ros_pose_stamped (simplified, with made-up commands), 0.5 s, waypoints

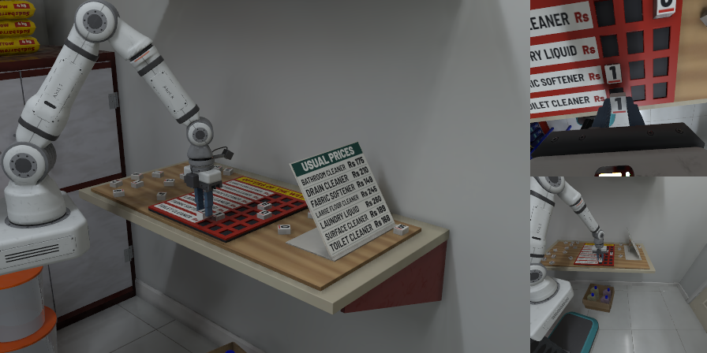R 469 -175 928, 1 -1 -100, 24 -97 1, 27. Base. Camera -110 -1522 1501, 47 82 -31, 86 -50 -1
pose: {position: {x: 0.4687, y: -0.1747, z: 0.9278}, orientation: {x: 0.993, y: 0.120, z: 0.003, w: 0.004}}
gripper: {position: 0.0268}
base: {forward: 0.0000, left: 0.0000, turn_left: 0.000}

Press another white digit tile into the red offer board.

pose: {position: {x: 0.4679, y: -0.1724, z: 0.9140}, orientation: {x: 0.990, y: 0.138, z: 0.003, w: 0.003}}
gripper: {position: 0.0178}
base: {forward: -0.0001, left: 0.0000, turn_left: 0.000}
